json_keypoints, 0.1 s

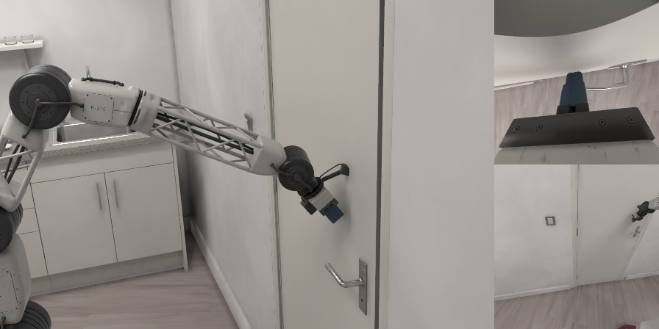R 876 -107 1161, 59 -2 -80, -3 -100 0, 0. Camera 275 -1430 1823, 25 91 -33, 96 -29 -6
{"arm": {"points": [804.6, -104.4, 1257.4, 876.1, -97.0, 1160.8, 875.5, -117.0, 1160.8]}}

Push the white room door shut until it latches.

{"arm": {"points": [815.7, -106.9, 1256.4, 887.8, -98.2, 1160.4, 887.6, -118.2, 1160.5]}}
